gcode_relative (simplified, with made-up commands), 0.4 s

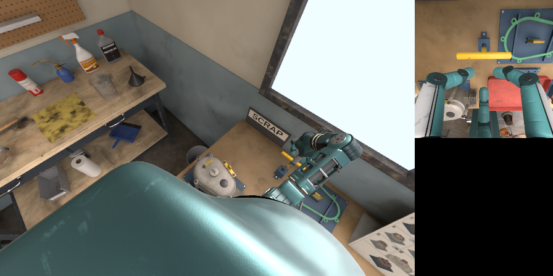R 557 0 236, 0 0 -100, -51 -86 0, 38, tips 0 -27 153, 23 14 152, -24 14 152. Base. Camera 76 49 900, 36 37 -86, 72 -69 0

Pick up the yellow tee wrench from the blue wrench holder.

G91 G1 X27.6 Y-1.3 Z-58.7 A0.1 B-0.5 C0.7 S35.3
M100 (thumb) 0.0 2.8 0.0
M100 (index) -2.4 -1.0 -0.1
M100 (middle) 2.4 -1.0 -0.1
